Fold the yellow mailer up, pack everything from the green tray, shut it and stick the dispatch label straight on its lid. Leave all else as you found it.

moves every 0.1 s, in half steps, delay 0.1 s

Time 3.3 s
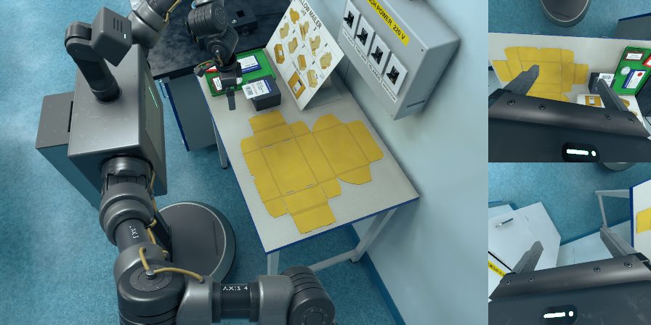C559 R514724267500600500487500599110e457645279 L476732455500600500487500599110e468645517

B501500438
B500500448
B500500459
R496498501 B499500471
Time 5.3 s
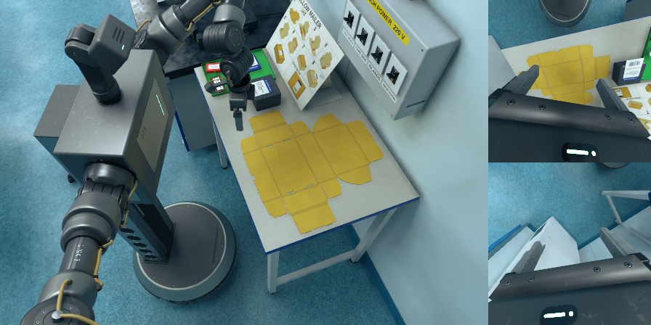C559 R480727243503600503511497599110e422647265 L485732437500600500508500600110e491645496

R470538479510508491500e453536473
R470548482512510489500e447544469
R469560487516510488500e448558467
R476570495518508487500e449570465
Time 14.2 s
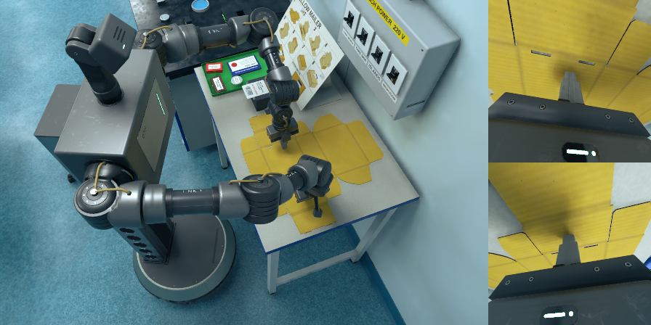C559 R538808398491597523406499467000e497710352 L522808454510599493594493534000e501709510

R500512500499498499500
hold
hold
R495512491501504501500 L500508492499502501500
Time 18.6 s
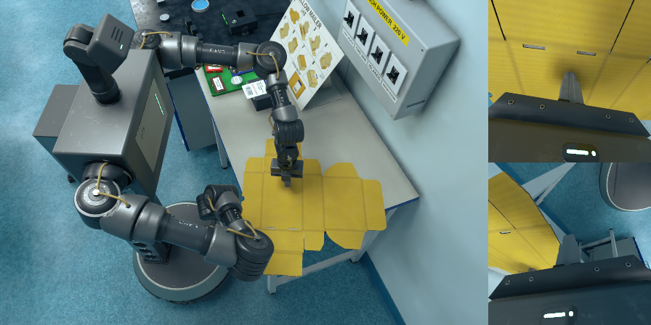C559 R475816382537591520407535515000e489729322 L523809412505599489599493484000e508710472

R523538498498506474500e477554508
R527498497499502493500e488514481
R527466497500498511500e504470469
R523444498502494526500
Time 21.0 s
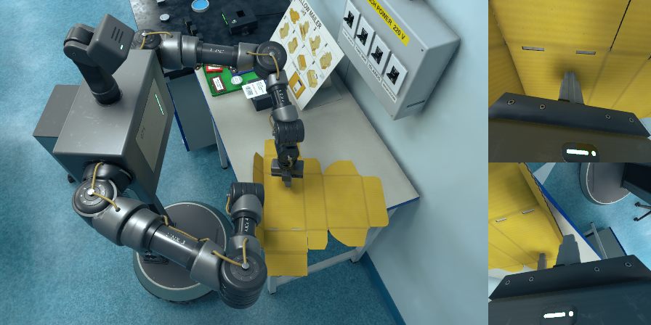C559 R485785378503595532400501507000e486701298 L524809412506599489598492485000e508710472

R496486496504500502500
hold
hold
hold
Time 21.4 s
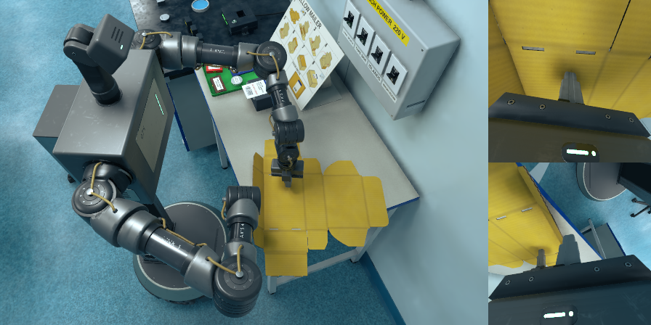C559 R484784378503594534400500507000e485700296 L524809412506599489598492484000e508710472

hold
hold
R506504500
hold
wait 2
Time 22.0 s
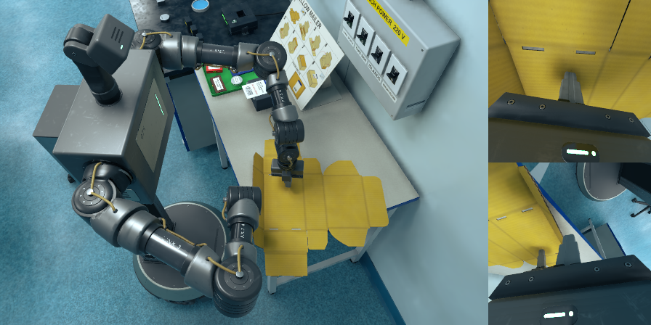C559 R485784378503594534400500507000e485700296 L524809412506599489598492484000e508710472

R522500485506512503540
R545498469512528508540
R567498452518544511540
R579496444522550512530
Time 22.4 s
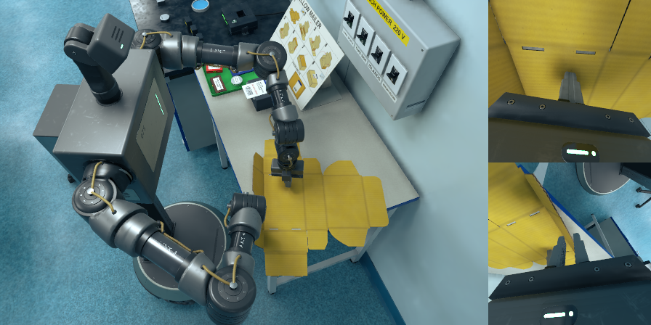C559 R490783374504592538402496519023e481701291 L524809412506599488598492484000e508710472

R587496441523554514500
R589496440523556514500
R589496440525558512500e452512454
R590498442525556512500
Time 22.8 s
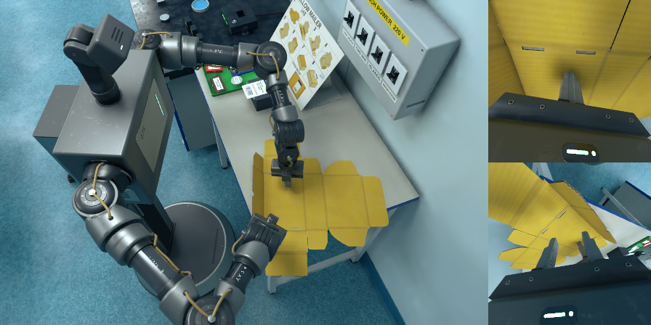C559 R509782360514585551420480557046e467705275 L524809412506599489598492484000e508710472

R590502447526554514500
R588510454529552514500
R586518464533550516500
R586526472536548516500
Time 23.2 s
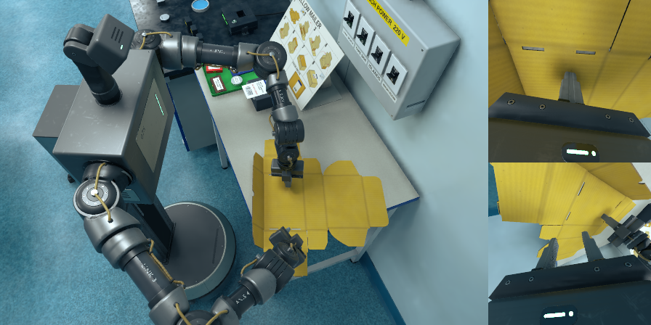C559 R525783351525577559445462574046e463709272 L524809412506599489598492484000e508710472

R586532481539546516500
R585538487543544515500
R584542491543542515500e507566529
R585544492543542515500e511568539
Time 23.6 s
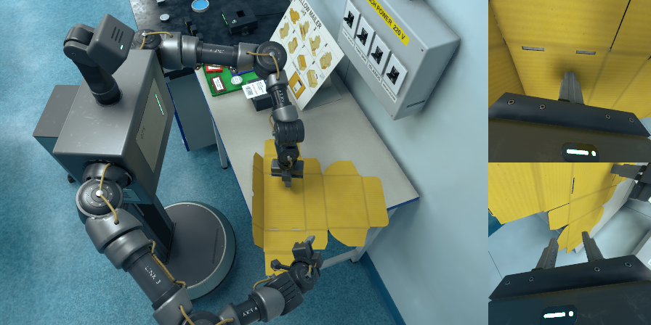C559 R542790347538562569474436572046e462720274 L524809412506599489598492484000e508710472

R587542494545542513500
R584542494545540513500
R578544496539538513500
R566546501535532511500
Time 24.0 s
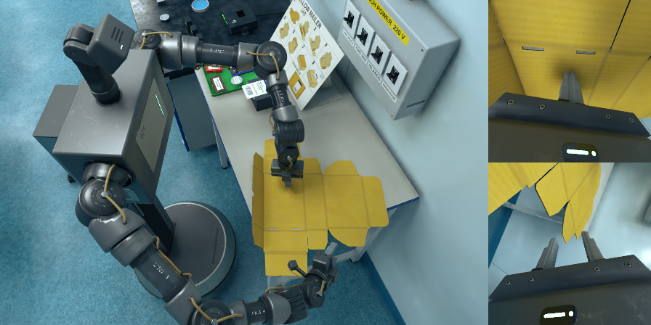C559 R558798344552545572500415553046e465735283 L524809412506599489598492484000e508710472

R545554516522520507500
R526556531508510503500
R519542545
R522524550500502500500
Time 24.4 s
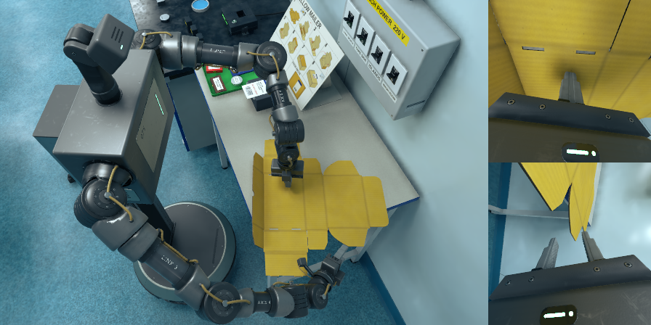C559 R567809349560538571510409540046e469747300 L524809412506599489598492484000e508710472

R525514553
R525512553
R525510551
R524510546
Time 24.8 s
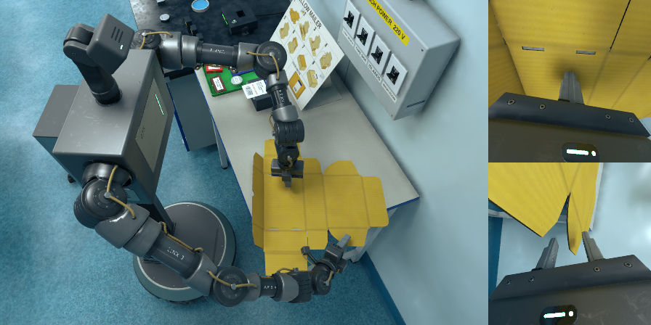C559 R571811359560538571510409540046e474749310 L524809412506599489598492484000e508710472

R517508530
R508504512
hold
hold
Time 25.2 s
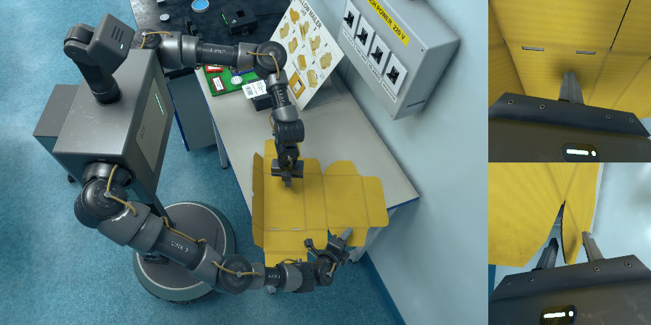C559 R573811363560538571510409540046e476749315 L524809412506599489598492484000e508710472

hold
hold
R503490503496496496467
R501476504491494490500
R501466504489492483500
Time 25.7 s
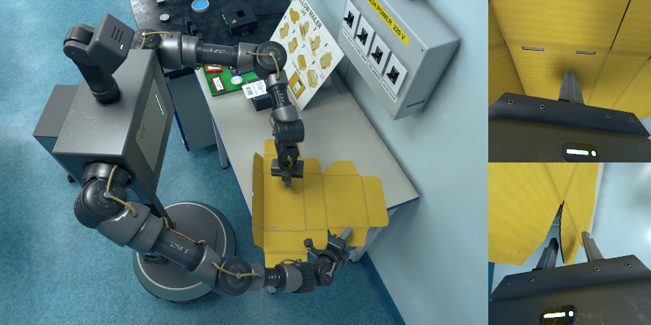C559 R573810363560538571507410542038e476749314 L524809412506599489598492484000e508710472

R497462506492490477500
R496456504497486470500
R489446502500484465497
R482436501500478456500e487492463
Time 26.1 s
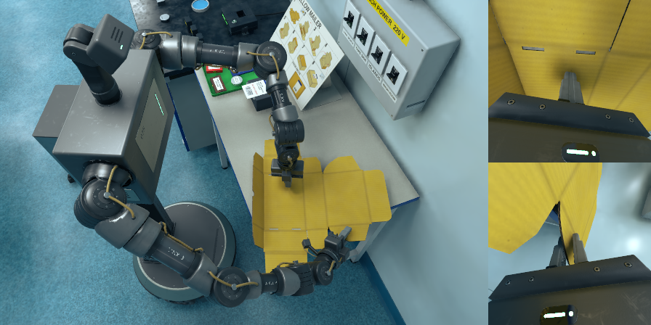C559 R572802364560531574488412546011e474747307 L524809412506599489598492484000e508710472

R472430499499470449500
R460430498496464449500
R453436499492462450500
R450444499489460453500
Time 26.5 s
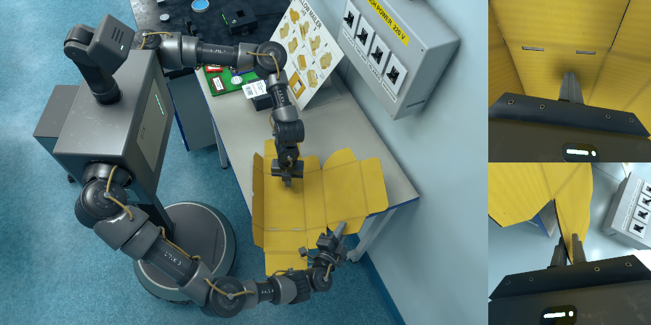C559 R565787364551513585450424541011e471745300 L524809412506599489598492484000e508710472

R448454499488460454503
R443460500486462453500
R439468499485464451500
R438474500484468450500
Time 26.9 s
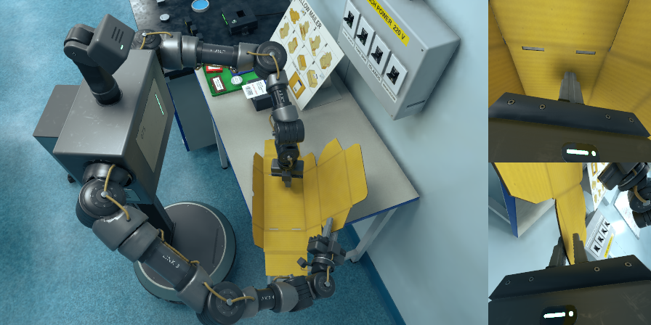C559 R553778364530508595418451530014e471738294 L524809412506599489598492484000e508710472

R435480500482470448500
R439486499482474451500
R452494498486480461500
R489500500496494490500
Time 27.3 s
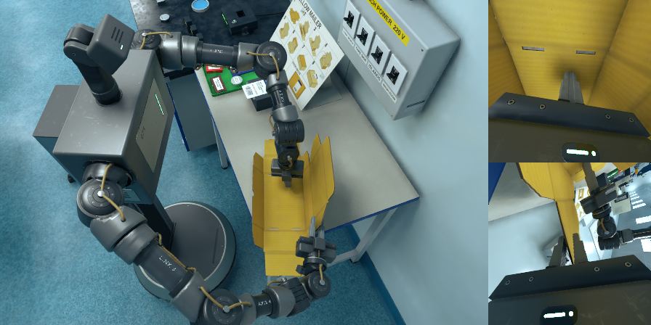C559 R540774364515513598402486516014e470729286 L524809412506599489598492484000e508710472

R523506501506506519500
R548512502513516537500
R558516501517522545500
R562520503516526547500
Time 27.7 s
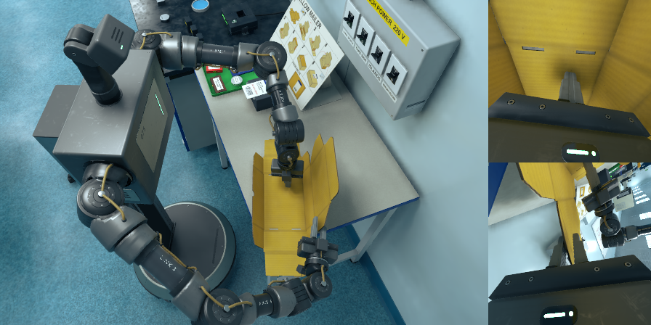C559 R545775364518511598406473520014e471730287 L524809412506599489598492484000e508710472

R561526501515526546500
R558530501514530544500
R554534502514532544500
R550534501514532539500
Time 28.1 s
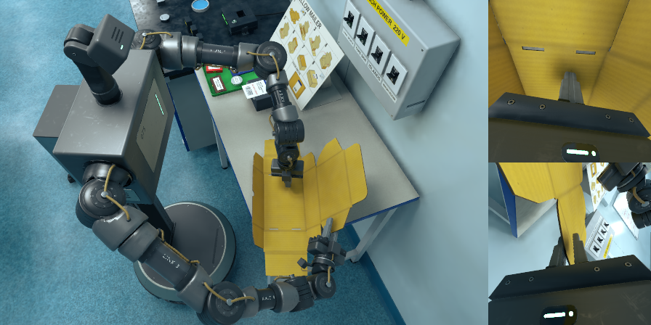C559 R556779364534509594424444532014e471738294 L524809412506599489598492484000e508710472

R541532500510528532500
R527522500505518520500
hold
hold
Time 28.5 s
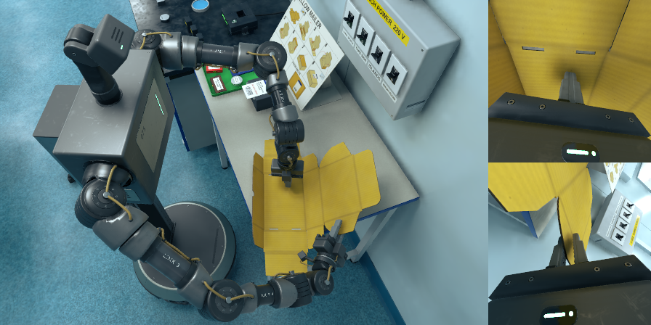C559 R562784364546510588441429539014e471743297 L524809412506599489598492484000e508710472

R503504500501500501500
Re504496502
hold
hold
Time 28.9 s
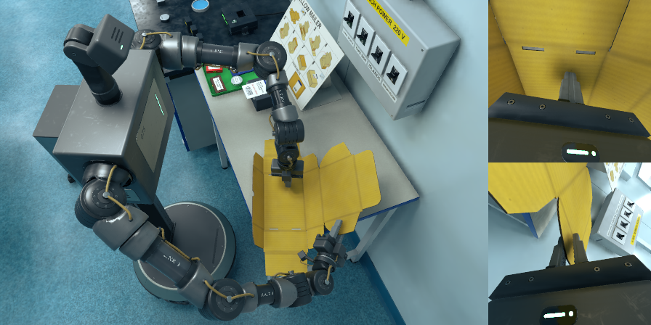C559 R562784364546510588441429539014e471743298 L524809412506599489598492484000e508710472

hold
L497494503500500503540
L497470508499498501540
L498460524494496503540
L495468545490496504540
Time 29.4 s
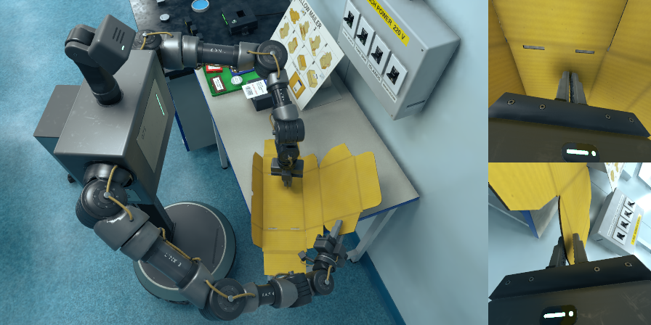C559 R563785364546510588441429539014e471743298 L523807412505599489599493485012e508709473

L491482568486494505540
L494490582481492506540e484496615
L493496587480492508540
L493496587480492508540
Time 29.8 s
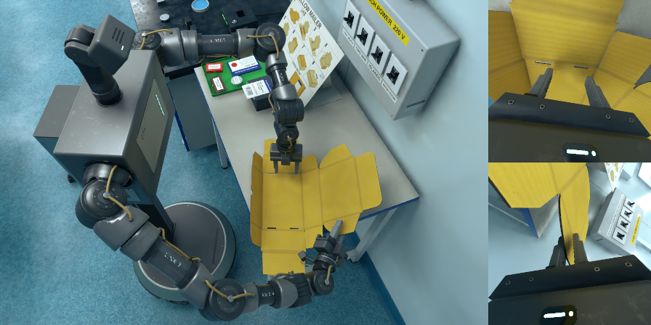C559 R563784364546510588441429539014e471743298 L522802425503598480599495490070e507706492

L492496586481492506500
L492498580481492506500
L495510562486494505500
L497526541490496504500
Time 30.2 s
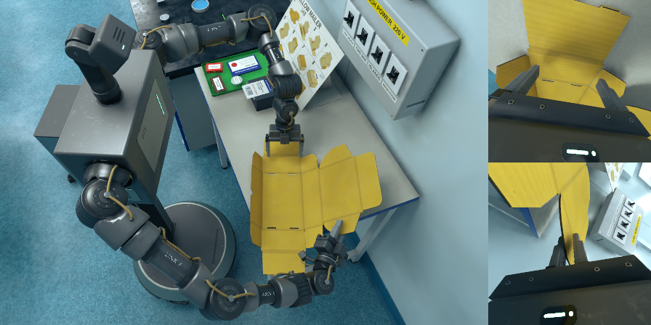C559 R563785364546510588441429539014e471743298 L521801442500594467600499496110e499708516

L499536517
L500538506
L499534499e503518489
R497496500500498497500 L500528500e502510493
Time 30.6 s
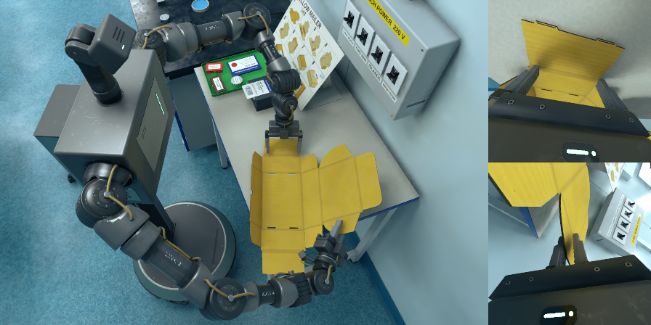C559 R563785364546510588441429539014e471743298 L521807447499593462600500497110e495712521

R482484501495488486500 L500524500
R469474502490476471500
R456466500488468460500
R446466501486466453500
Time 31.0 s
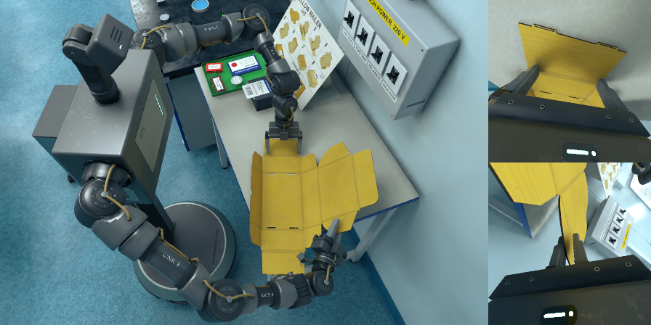C559 R558780364537509592428439535014e472739295 L521808448499592462600500497110e496712520

R439468499482466448500
R436476499481468447500
R435484500481472447500
R432492500480476445500
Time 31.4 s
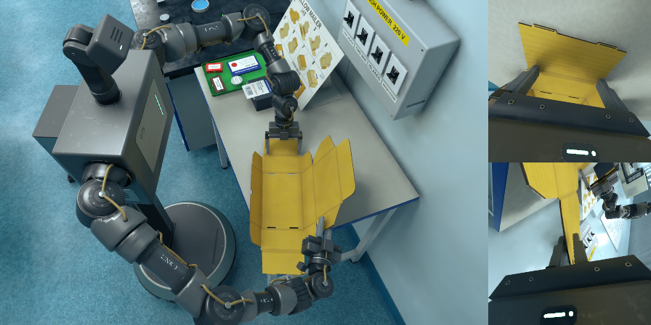C559 R547775364521510597408469523014e471732289 L521808448499593462600500497110e496712520

R431500501477480445500
R431506501475484444500e492432461
R431514501474488442500e487436463
R432520503476492441500
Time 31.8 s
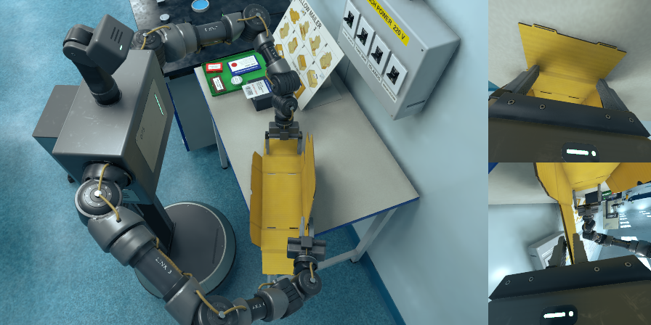C559 R532774364513519597401510511014e469721280 L521808447499593462600500497110e496712520

R435530503477498442500
R436536502478502441500e456498461
R445538502482504445500e449524465
R455538501486504453500e454534474
